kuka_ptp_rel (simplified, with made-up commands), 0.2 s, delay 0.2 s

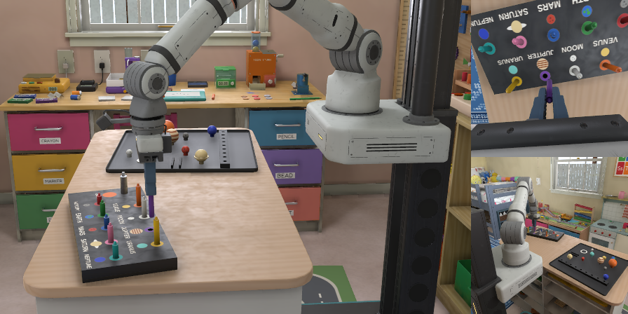R joints -37 56 71 0 53 30, 593 404 115, 0 0 -100, 12 -99 0, 9. Torso joints 568. Base. Camera 527 1598 553, -9 -95 -30, -100 9 1

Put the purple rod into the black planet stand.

PTP_REL {A1 -0.05, A2 0.33, A3 -0.18, A4 -0.01, A5 -0.12, A6 0.06}
GRIP(0.0)
